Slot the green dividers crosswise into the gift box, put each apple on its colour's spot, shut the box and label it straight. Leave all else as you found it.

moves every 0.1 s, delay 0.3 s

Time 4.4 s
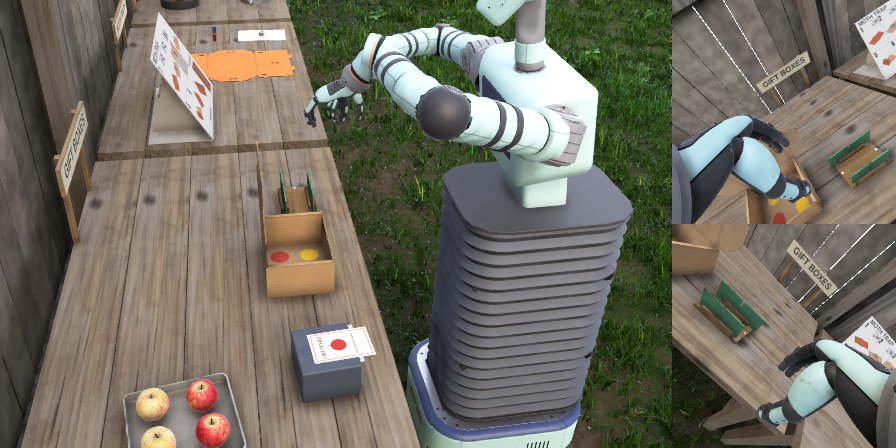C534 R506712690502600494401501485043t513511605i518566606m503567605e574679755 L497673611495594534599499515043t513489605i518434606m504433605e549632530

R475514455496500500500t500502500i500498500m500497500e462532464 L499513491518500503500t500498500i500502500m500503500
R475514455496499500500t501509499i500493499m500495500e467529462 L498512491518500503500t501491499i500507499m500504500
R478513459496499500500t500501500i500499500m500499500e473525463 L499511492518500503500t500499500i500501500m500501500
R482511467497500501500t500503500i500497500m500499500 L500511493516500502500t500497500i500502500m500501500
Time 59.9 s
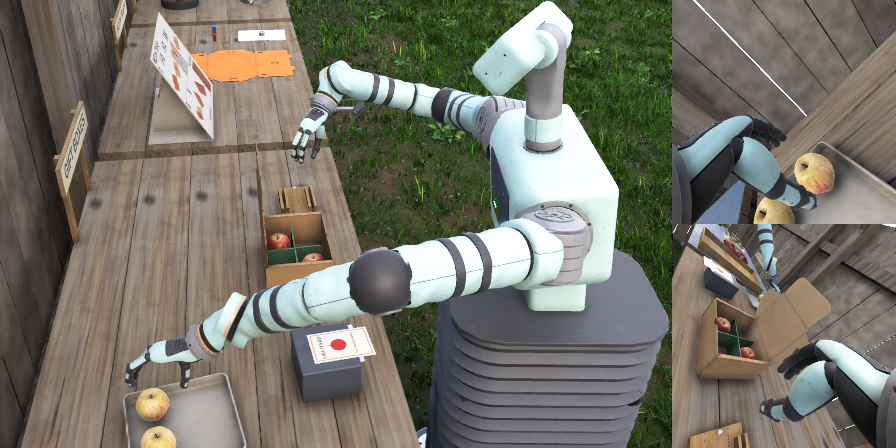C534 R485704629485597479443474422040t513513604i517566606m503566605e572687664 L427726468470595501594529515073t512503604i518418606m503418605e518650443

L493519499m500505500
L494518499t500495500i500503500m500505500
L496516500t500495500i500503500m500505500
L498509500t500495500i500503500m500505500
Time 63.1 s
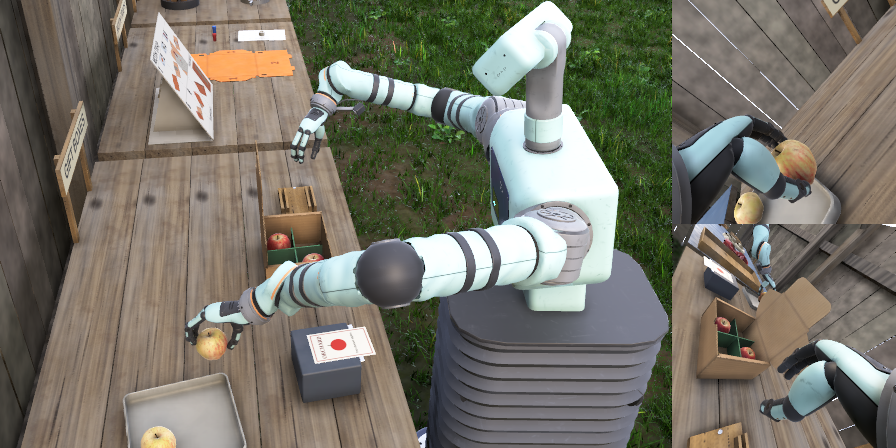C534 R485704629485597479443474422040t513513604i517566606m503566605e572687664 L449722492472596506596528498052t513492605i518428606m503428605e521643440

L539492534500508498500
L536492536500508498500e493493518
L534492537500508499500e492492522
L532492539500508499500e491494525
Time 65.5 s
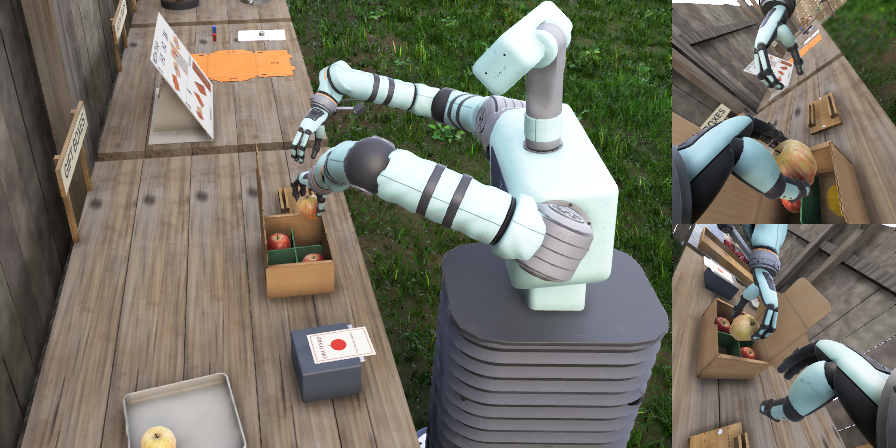C534 R485704629485597479443474422040t513513604i517566606m503566605e572687664 L488714591494598518562518423052t513492605i518428606m503428605e517639502

L500522498
L500530498500499500500
L500534498
L500533499
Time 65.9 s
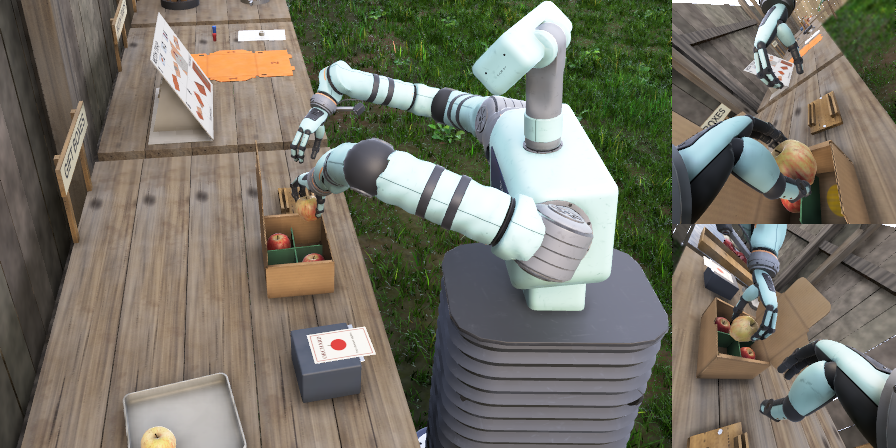C534 R485704629485597479443474422040t513513604i517566606m503566605e572687664 L487718592494598518562518423052t513492605i518428606m503428605e516644502

L501528499e500526504
L502521499e501519504
L501514498t501492500i499505500m501503500e501515503
L501508498t500497500i500502500m500501500
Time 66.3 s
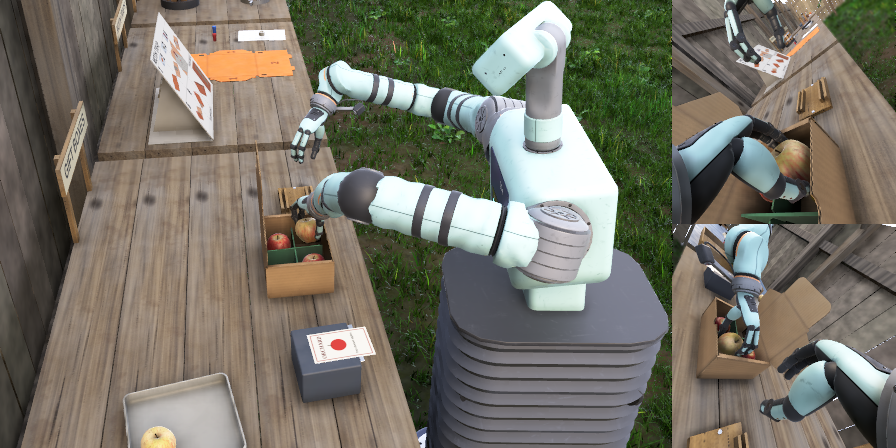C534 R485704629485597479443474422040t513513604i517566606m503566605e572687664 L487731591494598517562517424052t513492605i518428606m503428605e515654503

L502503499t500501500i500499500m500499500
Lt500501500m500499500
Lt500502500i500498500m500498500
Lt500502500i500498500m500498500
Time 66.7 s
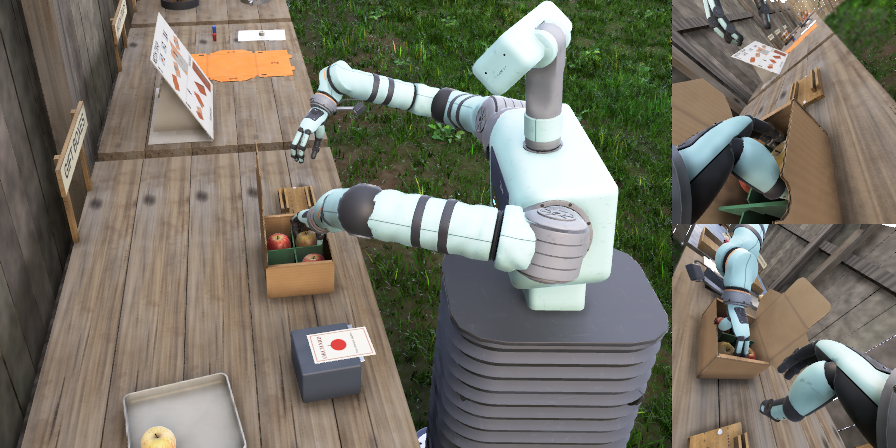C534 R485704629485597479443474422040t513513604i517566606m503566605e572687664 L487739591494598517562517424053t513493605i517428606m503428605e515661503

hold
Lt500502500
L501496498i500501500
L501484498i500501500
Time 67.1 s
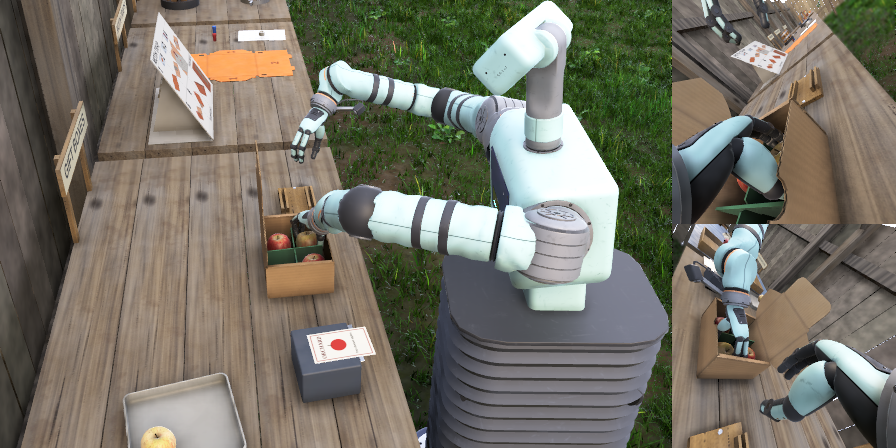C534 R485704629485597479443474422040t513513604i517566606m503566605e572687664 L487740591494598517562517424058t513495605i518425606m503425605e515662503

L501470498t500504500i500497500m500497500
L502459494t500507500i500493500m500493500
L504456487500499501500e500461489
L506467471500495502500e497470476
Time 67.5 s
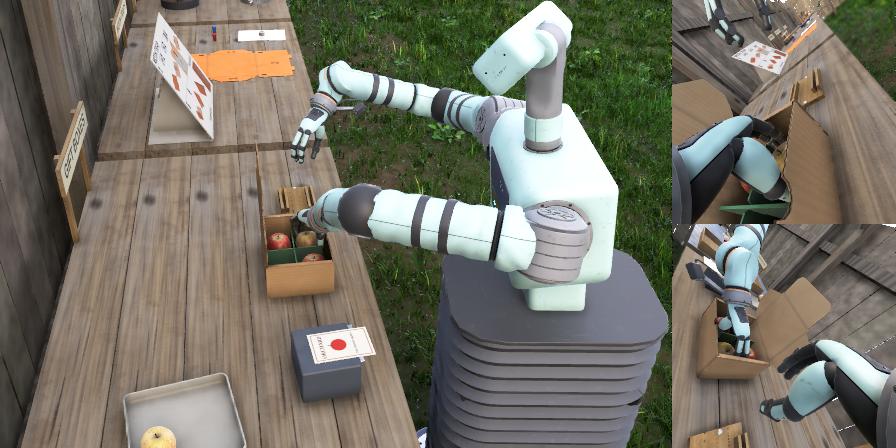C534 R485704629485597479443474422040t513513604i517566606m503566605e572687664 L487737591494598518562518424059t513497605i518425606m503425605e515659503

L508482456499492502500
L508490449499492502500
L508492447499491503500
L508493447499491503500e500491461
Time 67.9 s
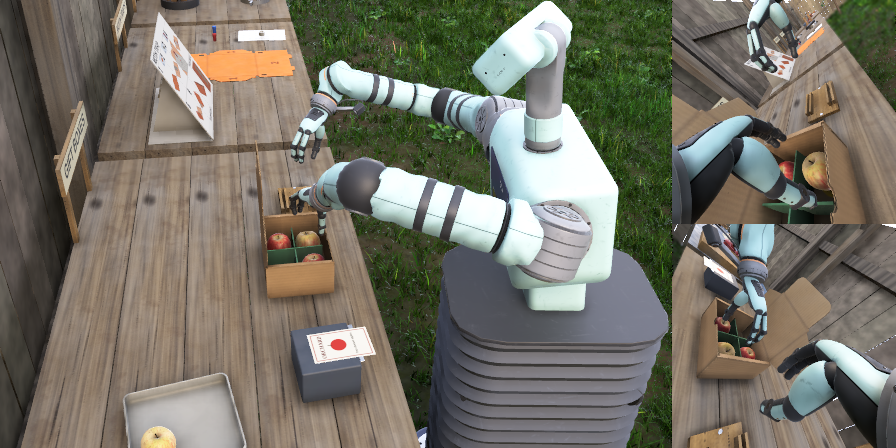C534 R485704629485597479443474422040t513513604i517566606m503566605e572687664 L488721585491598517565519426072t513503605i518419606m503418605e514645495

L507494448499492503500
L503495448499492503500
L499496447499492502500e507495460
L494498448499492502500
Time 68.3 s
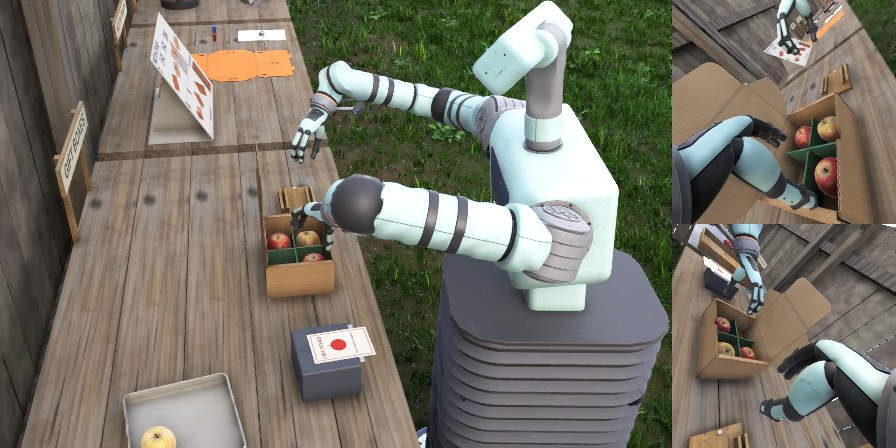C534 R485704629485597479443474422040t513513604i517566606m503566605e572687664 L491717559484598515574522436073t513504605i518418606m503418605e512640471

L489500449499493502500
L485501449498493502500e513500463
L483501450499493502500e515499466
L481501452499493503500
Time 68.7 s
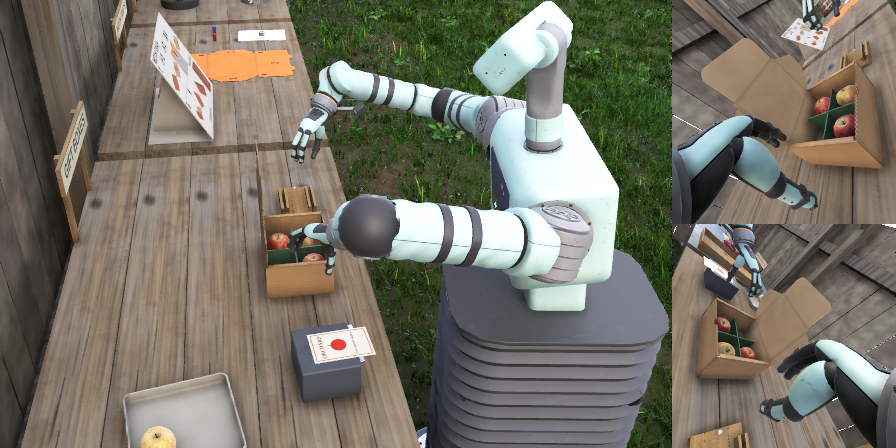C534 R485704629485597479443474422040t513513604i517566606m503566605e572687664 L489715537478597512580525445073t513504605i518418606m503418605e517639452

L479501453499493503500
L478502454499492503500
L476503455499492503500e514504478
L475503455499492503500e513501483
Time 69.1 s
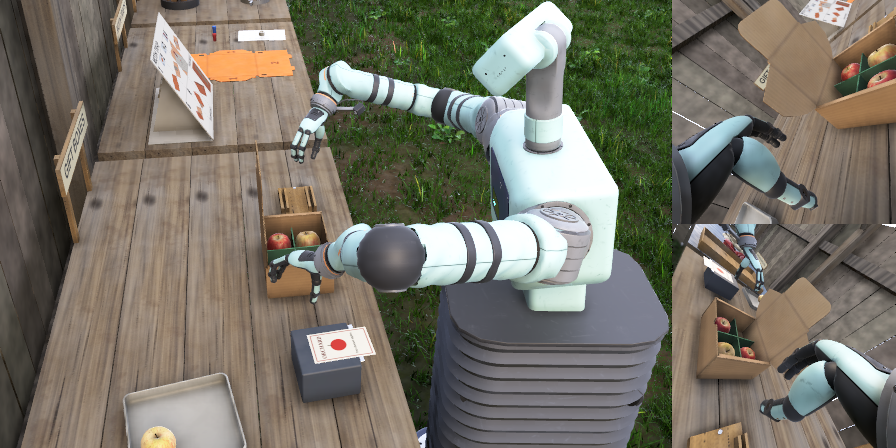C534 R485704629485597479443474422040t513513604i517566606m503566605e572687664 L480716515473596508584527453073t513504605i518418606m503418605e524640437

L474503456499492503500e511502486
L473503457499493503500
L472505457499493503500
L471505458500493502500
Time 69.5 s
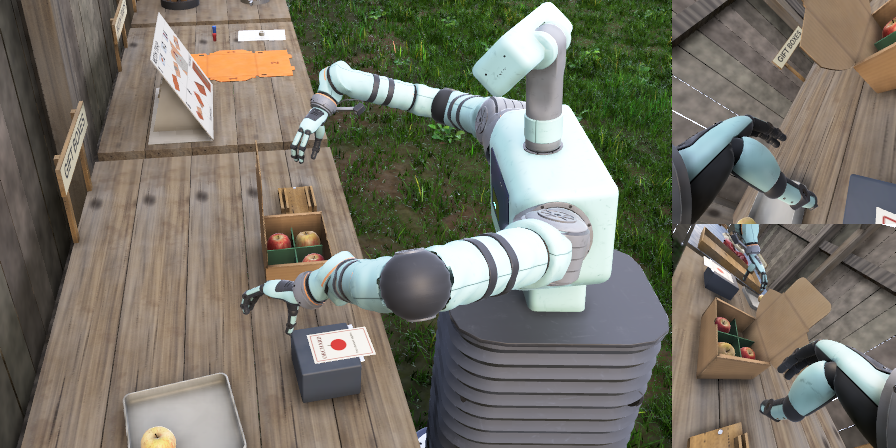C534 R485704629485597479443474422040t513513604i517566606m503566605e572687664 L469718495469595503588530463073t513504605i518418606m503418605e530641428

L471504459500494502500
L470504459499494503500e500507498
L470504459499494503500e497508501
L470504460499494503500e495512502
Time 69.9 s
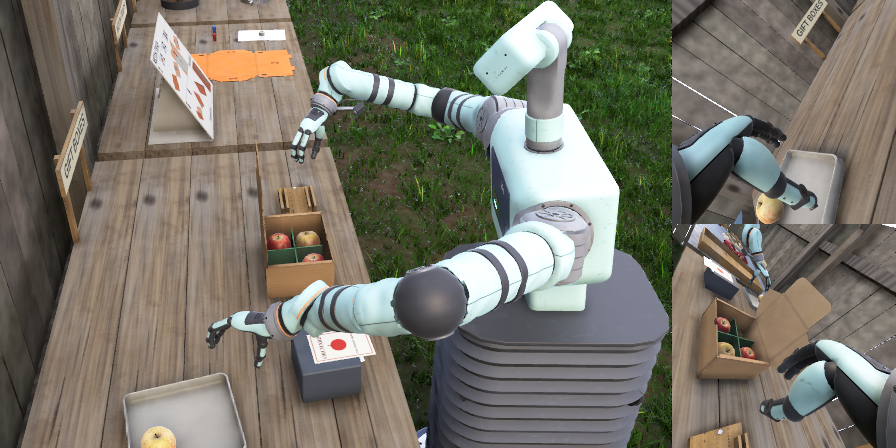C534 R485704629485597479443474422040t513513604i517566606m503566605e572687664 L457720478466594500590532471073t513504605i518418606m503418605e533644424

L471504461499494503500e494514503
L476504468500495502500e493512505
L482502477500496502500
L491500488
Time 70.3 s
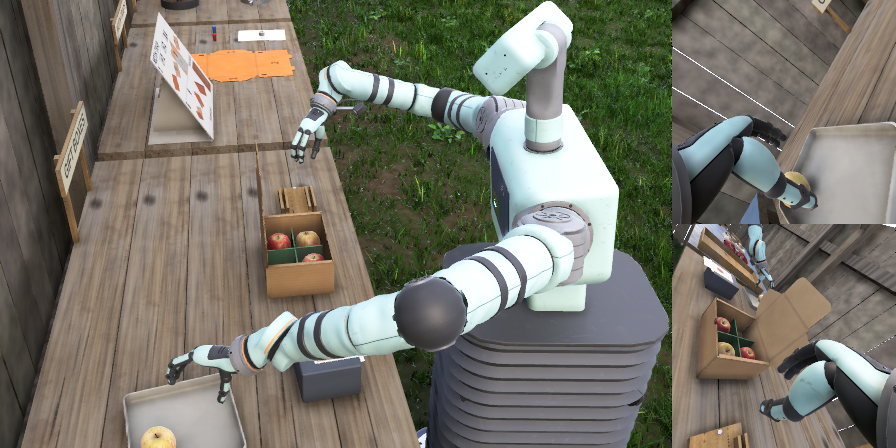C534 R485704629485597479443474422040t513513604i517566606m503566605e572687664 L442723457462593495591536480073t513504605i518418606m503418605e532649424

L498498497
L501498500
hold
hold
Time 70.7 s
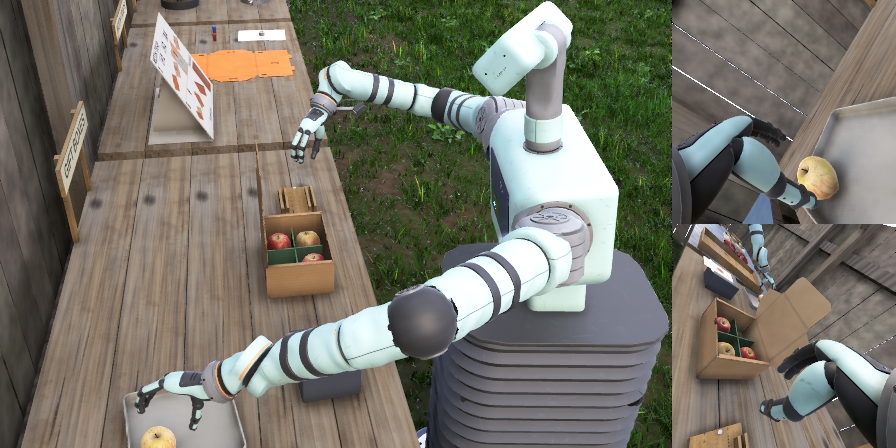C534 R485704629485597479443474422040t513513604i517566606m503566605e572687664 L435725449461592494591537484073t513504605i518418606m503418605e530652425

hold
hold
L501499500
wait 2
L498507498
L495516496t500498500i500502500m500503500
L493520496t500496500i500504500m500505500
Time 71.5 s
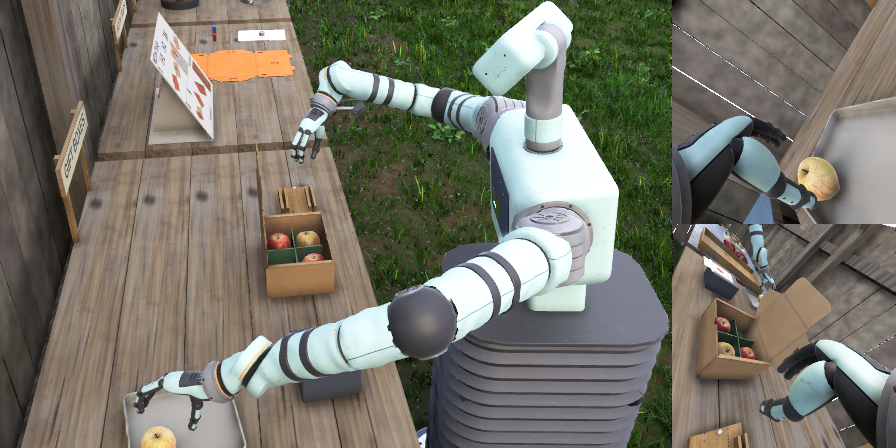C534 R485704629485597479443474422040t513513604i517566606m503566605e572687664 L435725449461592493591538484073t513504605i518418606m503418605e530652425

L492521497t500496500
L492520497t500496500i500504500m500505500
L494517498t500496500i500503500m500505500
L497509499t500496500i500504500m500505500
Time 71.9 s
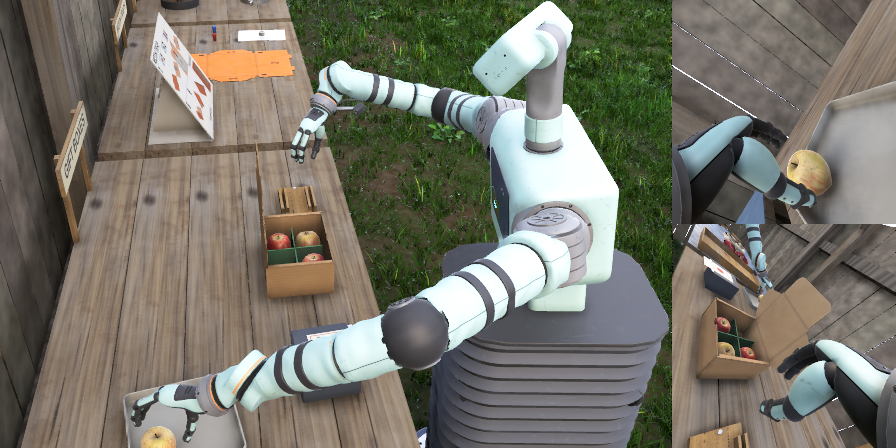C534 R485704629485597479443474422040t513513604i517566606m503566605e572687664 L432732448461592493591537484067t513501605i518421606m503421605e528658426

Lt500496500i500503500m500505500
L501499499t500496500i500504500m500505500
Lt500496500i500504500m500505500
Lt499501500m501500500
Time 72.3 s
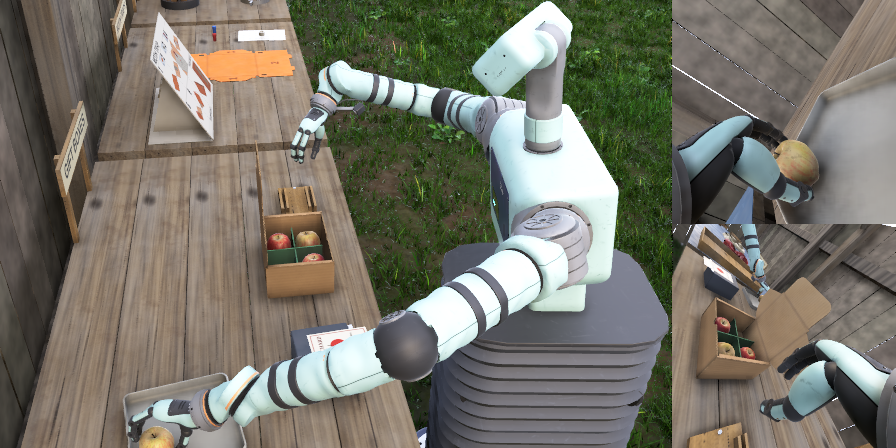C534 R485704629485597479443474422040t513513604i517566606m503566605e572687664 L429739447461592493591538484058t513496605i518425606m503427605e527666429

Lt499499500i500499500m500501500
Lt500494500i500502500m500502500
Lt501489500i500504500m500504500
L502496500t501488500i500506500
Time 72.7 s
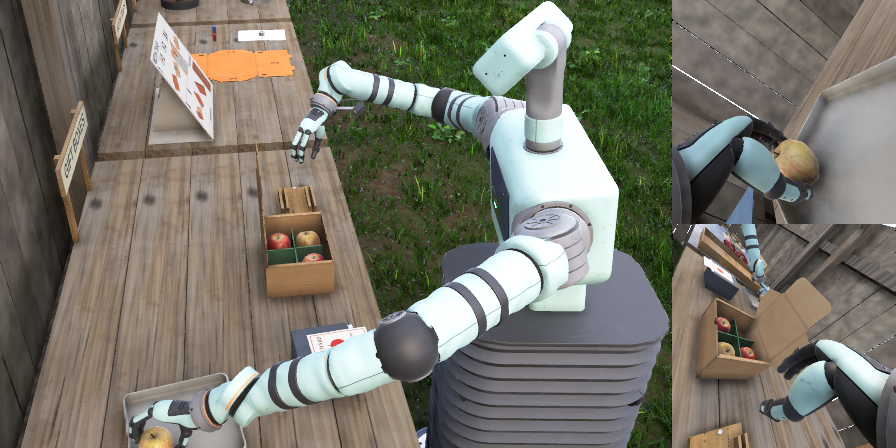C534 R485704629485597479443474422040t513513604i517566606m503566605e572687664 L429739447461592493591538484055t513496605i518428606m504429605e527666429

L502483500i500507499m500505499
L505470503m500506499
L517466512499503499500
L529469521499507499500t500489499m500505499e511464491
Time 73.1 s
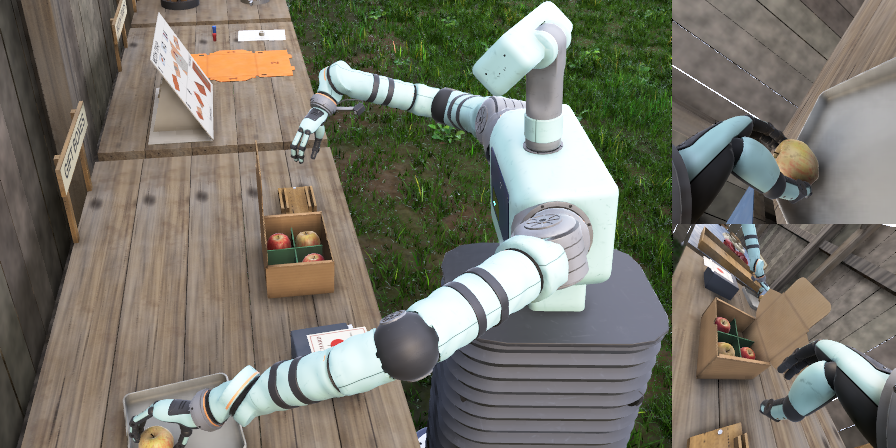C534 R485704629485597479443474422040t513513604i517566606m503566605e572687664 L429736447461592493591538484052t513493605i518428606m503429606e527664428

L537476527500508498500e513471490
L541482530500509498500e515478489
L541484530500510498500
L541484530500510498500
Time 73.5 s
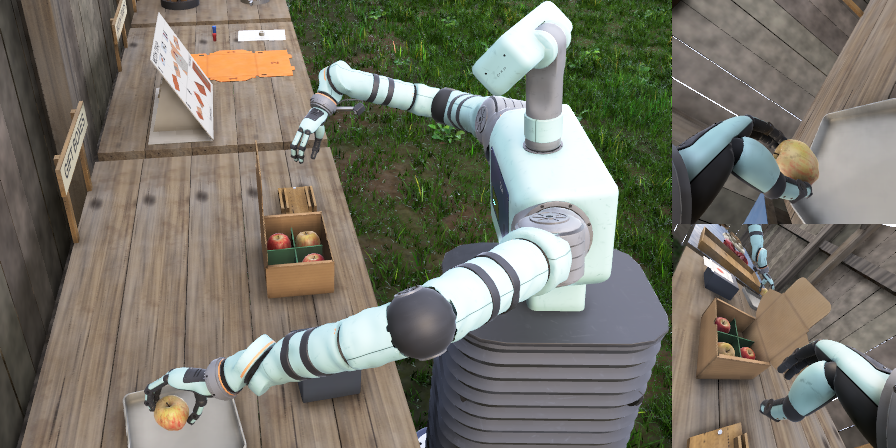C534 R485704629485597479443474422040t513513604i517566606m503566605e572687664 L438725454461592495590537478052t513494605i518429605m503430605e530652425

L542485531500509498500
L542485532500509498500
L540485533500510497500e507485500
L538486535500511497500e504485502
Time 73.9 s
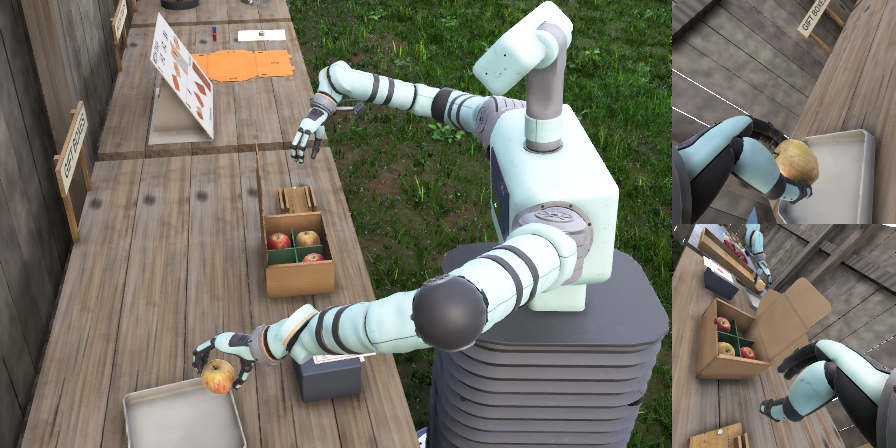C534 R485704629485597479443474422040t513513604i517566606m503566605e572687664 L458717469463593500587534464052t513494605i518429605m503430605e539642419

L535487539500511498500e497487508
L530488543500510498500e491488511
L525491546500511498500e484491517
L520492548500511498500
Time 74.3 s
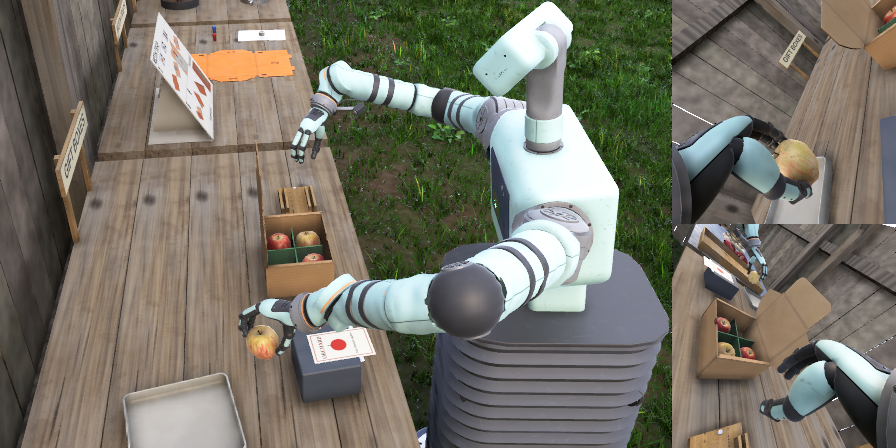C534 R485704629485597479443474422040t513513604i517566606m503566605e572687664 L473712483466594504582532452052t513494605i518429605m503430605e542637419

L514495550500509498500
L509497551500507498500
L504498552500506499500e471497541
L500499552500505499500e473497545
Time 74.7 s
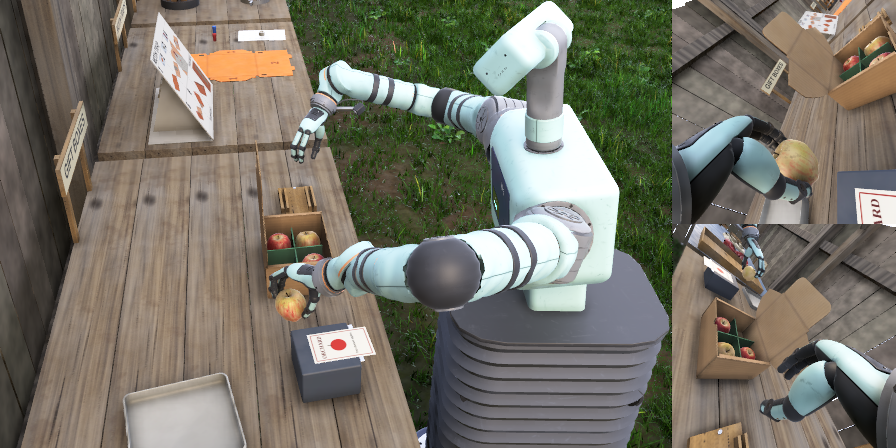C534 R485704629485597479443474422040t513513604i517566606m503566605e572687664 L483709507470595509574529439052t513494605i518429605m503430605e532632429

L496501552501504499500e476500546
L493503551501504500500e479504547
L489503549500504500500
L486503549500504500500
